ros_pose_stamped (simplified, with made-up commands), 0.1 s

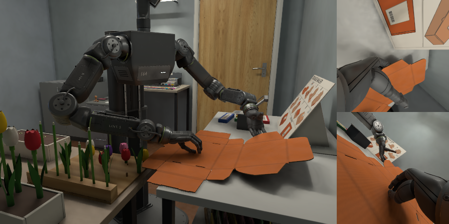R 442 -84 62, 37 42 -83, 55 61 56, 3, tips 14 37 101, 17 52 105, 3 53 105, -10 53 102, -23 55 92. L 586 161 139, 64 -76 11, -24 -7 97, 81, tips 13 10 103, 18 -90 104, 4 -90 106, -10 -90 102, -23 -89 85. Base. Camera 987 -755 413, -70 68 -23, 70 72 0
right_pose: {position: {x: 0.4418, y: -0.0840, z: 0.0622}, orientation: {x: 0.342, y: 0.892, z: 0.276, w: 0.104}}
right_gripper: {position: 0.0027}
right_thumb: {thumb_x: 0.0137, thumb_y: 0.0373, thumb_z: 0.1009}
right_index: {index_x: 0.0175, index_y: 0.0525, index_z: 0.1054}
right_middle: {middle_x: 0.0034, middle_y: 0.0526, middle_z: 0.1054}
right_ring: {ring_x: -0.0105, ring_y: 0.0532, ring_z: 0.1024}
right_little: {little_x: -0.0231, little_y: 0.0546, little_z: 0.0917}
left_pose: {position: {x: 0.5855, y: 0.1608, z: 0.1393}, orientation: {x: 0.648, y: 0.157, z: 0.335, w: 0.665}}
left_gripper: {position: 0.0806}
left_thumb: {thumb_x: 0.0126, thumb_y: 0.0104, thumb_z: 0.1033}
left_index: {index_x: 0.0180, index_y: -0.0901, index_z: 0.1039}
left_middle: {middle_x: 0.0038, middle_y: -0.0899, middle_z: 0.1057}
left_ring: {ring_x: -0.0105, ring_y: -0.0903, ring_z: 0.1021}
left_little: {little_x: -0.0233, little_y: -0.0886, little_z: 0.0853}
base: {forward: 0.0000, left: 0.0000, turn_left: 0.000}

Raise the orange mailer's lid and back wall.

right_pose: {position: {x: 0.4425, y: -0.0836, z: 0.0557}, orientation: {x: 0.343, y: 0.893, z: 0.273, w: 0.103}}
right_gripper: {position: 0.0191}
right_thumb: {thumb_x: 0.0118, thumb_y: 0.0201, thumb_z: 0.1052}
right_index: {index_x: 0.0172, index_y: 0.0522, index_z: 0.1052}
right_middle: {middle_x: 0.0034, middle_y: 0.0528, middle_z: 0.1055}
right_ring: {ring_x: -0.0104, ring_y: 0.0527, ring_z: 0.1024}
right_little: {little_x: -0.0231, little_y: 0.0545, little_z: 0.0917}
left_pose: {position: {x: 0.5861, y: 0.1600, z: 0.1385}, orientation: {x: 0.648, y: 0.158, z: 0.334, w: 0.666}}
left_index: {index_x: 0.0180, index_y: -0.0881, index_z: 0.1049}
left_middle: {middle_x: 0.0038, middle_y: -0.0900, middle_z: 0.1057}
left_ring: {ring_x: -0.0105, ring_y: -0.0901, ring_z: 0.1021}
left_little: {little_x: -0.0237, little_y: -0.0879, little_z: 0.0857}
base: {forward: 0.0002, left: 0.0000, turn_left: 0.000}
